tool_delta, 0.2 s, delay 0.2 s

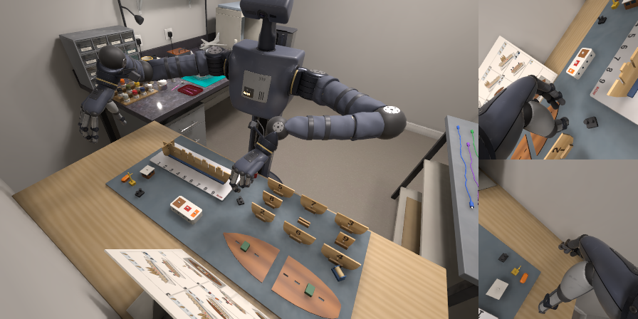R -404 437 594, 0 100 0, -46 0 -89, 96, tips 15 -12 123, 21 106 124, 4 106 125, -13 107 122, -28 104 102. L 40 555 478, -3 98 -18, 83 13 55, 22, tips 15 -28 125, 24 -65 125, 6 -65 126, -10 -40 66, -22 -39 59. Base. Camera 671, 4 67 74, 100 -6 0

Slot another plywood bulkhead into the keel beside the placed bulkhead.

R500500500t500500500 L407539529494492464501t500500500i500501500m500500500r500500499l500500500 B500500500
